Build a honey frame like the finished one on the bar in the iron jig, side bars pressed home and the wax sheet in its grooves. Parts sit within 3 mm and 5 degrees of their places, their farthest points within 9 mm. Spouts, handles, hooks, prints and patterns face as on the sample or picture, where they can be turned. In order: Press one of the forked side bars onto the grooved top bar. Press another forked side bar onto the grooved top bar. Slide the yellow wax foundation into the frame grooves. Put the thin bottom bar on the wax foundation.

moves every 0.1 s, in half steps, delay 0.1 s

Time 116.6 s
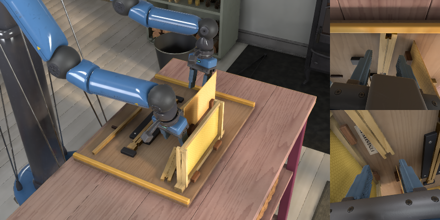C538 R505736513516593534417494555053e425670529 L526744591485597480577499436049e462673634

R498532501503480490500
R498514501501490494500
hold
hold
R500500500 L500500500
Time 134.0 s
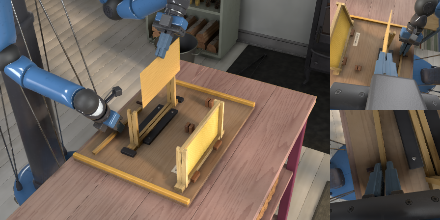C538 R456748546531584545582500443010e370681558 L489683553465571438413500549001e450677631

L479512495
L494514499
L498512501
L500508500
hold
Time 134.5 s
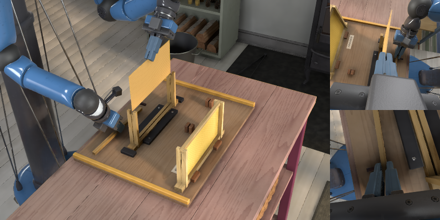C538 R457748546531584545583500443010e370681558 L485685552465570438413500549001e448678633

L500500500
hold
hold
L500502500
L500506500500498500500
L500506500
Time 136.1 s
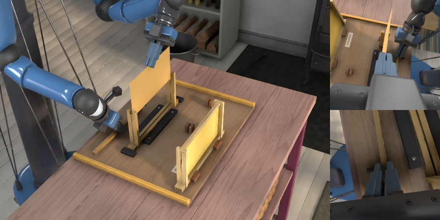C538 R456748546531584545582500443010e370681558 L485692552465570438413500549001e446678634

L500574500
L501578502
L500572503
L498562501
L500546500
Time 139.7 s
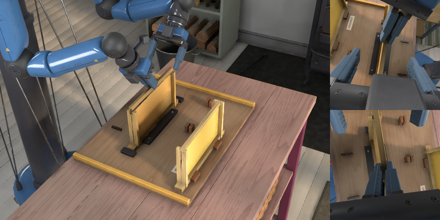C538 R487712556543584532584476452010e386682550 L494701569465570438413500549094e445680640

R500510503
R497506502503500500500
R494500502
R496500501502500499500
R498502501502500499500
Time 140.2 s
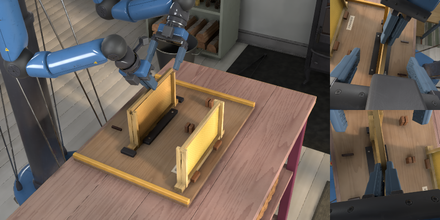C538 R486713556543584534584476452010e384682550 L494701569465570438413500549094e445680640

R500502500502498499500
hold
R500500500498498501500
R500502500500498503500
R502504499505500514500
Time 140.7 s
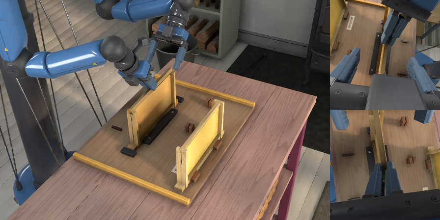C538 R486713556543584535585476453010e385682550 L494701569465570438413500549094e445680640

R503504498512502524500
R504504499514502527500
R504506499514500527500
R502508499509500516500
R499508498
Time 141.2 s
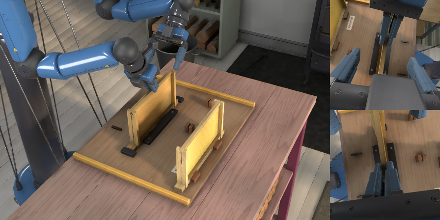C538 R487715556525586544587499451010e396682548 L494701569465570438413500549094e445680640

R496506501
R498502501500500500500
hold
hold
R500502500500500500520
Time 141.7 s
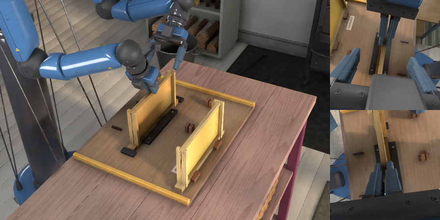C538 R487716556525586544587500451010e396682548 L494701569465570438413500549094e445680640

hold
hold
hold
hold
hold
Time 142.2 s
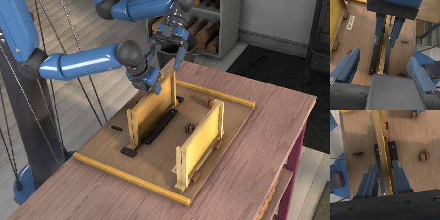C538 R487716556525586544587500451030e396682548 L494701569465570438413500549094e445680640

R500498500
R500490500
R500480500
R500464500
R500446500500500500540
R500434500500500500540
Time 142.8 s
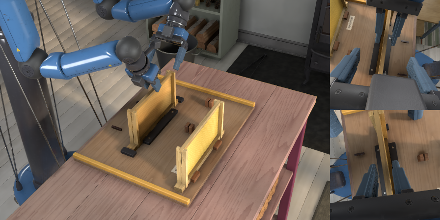C538 R487710556525586544587500451030e398681547 L494701569465570438413500549094e445680640

R500432500500500500540
R500446500500500500540
R501466502501500502540
R501484502501500502535
hold
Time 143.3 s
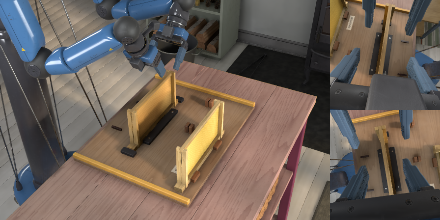C538 R487697556525586544587500450070e402681546 L494701569465570438413500549094e445680640

hold
hold
hold
hold
hold
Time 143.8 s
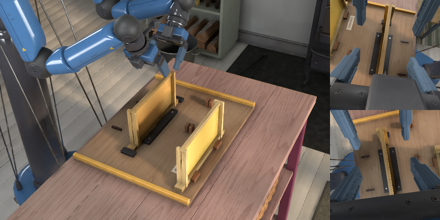C538 R487696556525586544587501450094e403681546 L494701569465570438413500549094e445680640

hold
hold
hold
hold
hold
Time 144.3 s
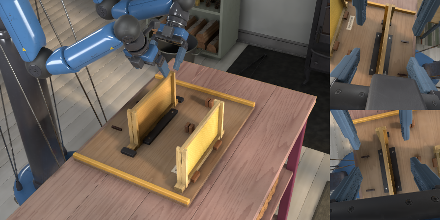C538 R487696556525586544587501450094e403681546 L494701569465570438413500549094e445680640

done
